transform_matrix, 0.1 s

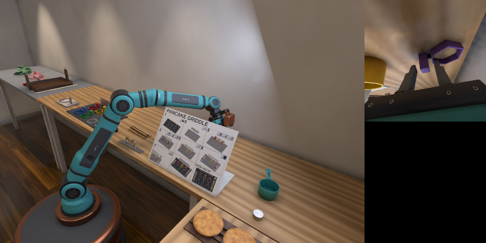R 749 -638 34, -9 -58 -81, 99 -15 0, 40. Base. Camera -375 -1085 695, 74 52 -43, 58 -81 3
matrix: 0.123 0.988 -0.091 0.749 0.801 -0.153 -0.578 -0.638 -0.585 -0.001 -0.811 0.034; gripper: 0.040
base: 0.000 0.000 0.000

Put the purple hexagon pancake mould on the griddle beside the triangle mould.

matrix: 0.126 0.988 -0.094 0.749 0.798 -0.157 -0.581 -0.638 -0.589 -0.002 -0.808 0.034
